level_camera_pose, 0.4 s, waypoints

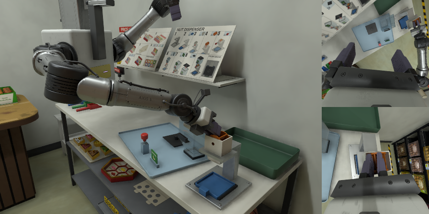R 185 318 694, 77 61 19, 56 -50 -67, 12. L 67 -73 1036, 26 97 -1, -5 0 -100, 94. Base. Camera 545, 0 31 95, 100 1 0
R546579424577561519556450433012 L517482509526597499495500400094 B500500500

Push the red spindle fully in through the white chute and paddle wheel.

R545576425577561519556450434012
